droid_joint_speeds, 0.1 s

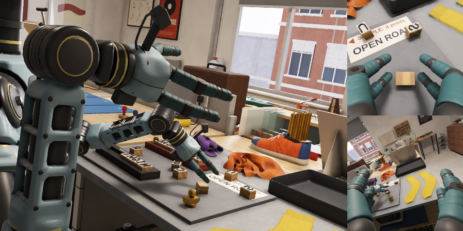R joints 21 35 48 143 -92 92 -65, 383 -294 397, 85 51 -12, 44 -82 -38, 112, tips 19 -66 131, 19 66 131, -19 66 131, -19 -66 131. L joints 28 32 -27 111 17 -78 124, 601 216 79, 73 1 -68, 1 -100 -1, 45, tips 19 31 131, 19 -30 131, -19 -31 131, -19 31 131. Torso joints 683. Base. Camera 232 -885 458, 21 96 -19, 97 -19 13

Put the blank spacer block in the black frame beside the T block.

[0.00, 0.00, 0.00, 0.00, 0.00, 0.00, 0.00, 0.00, 0.000, 0.000, 0.000, 0.000, 0.000, 0.000, 0.000, 0.000, 0.000, 0.000, 0.000, 0.000, -0.15, -0.01, -0.03, -0.07, -0.11, 0.20, 0.03, 0.60, 0.000, 0.027, 0.007, 0.000, -0.051, 0.004, 0.000, -0.043, 0.008, 0.000, 0.043, 0.008, 0.000, 0.000, 0.000, 0.00]
